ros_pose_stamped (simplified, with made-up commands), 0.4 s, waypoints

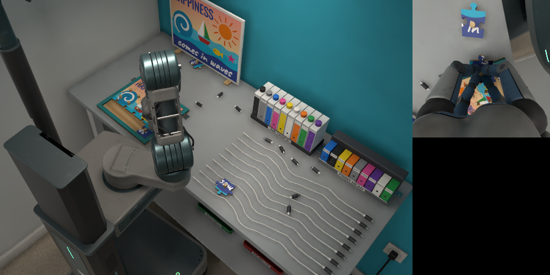R 303 72 70, 0 -1 -100, -27 96 -1, 6, tips 0 -13 157, 13 0 157, 0 13 157, -13 0 157. Base. Camera -429 -682 1270, 51 37 -77, 60 -80 1
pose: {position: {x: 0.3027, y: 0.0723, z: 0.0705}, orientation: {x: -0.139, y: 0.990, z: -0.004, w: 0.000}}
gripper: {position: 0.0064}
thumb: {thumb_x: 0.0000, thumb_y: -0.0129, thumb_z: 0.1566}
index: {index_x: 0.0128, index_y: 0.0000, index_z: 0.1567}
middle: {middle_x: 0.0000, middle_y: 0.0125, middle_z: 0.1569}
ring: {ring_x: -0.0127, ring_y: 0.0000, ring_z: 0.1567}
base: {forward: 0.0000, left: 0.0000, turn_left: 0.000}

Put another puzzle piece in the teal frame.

pose: {position: {x: 0.2908, y: 0.1693, z: 0.0679}, orientation: {x: -0.312, y: 0.950, z: 0.001, w: 0.001}}
gripper: {position: 0.0000}
thumb: {thumb_x: 0.0000, thumb_y: -0.0039, thumb_z: 0.1516}
index: {index_x: -0.0010, index_y: 0.0000, index_z: 0.1486}
middle: {middle_x: 0.0000, middle_y: -0.0023, middle_z: 0.1479}
ring: {ring_x: 0.0011, ring_y: 0.0000, ring_z: 0.1487}
base: {forward: 0.0001, left: 0.0000, turn_left: 0.000}
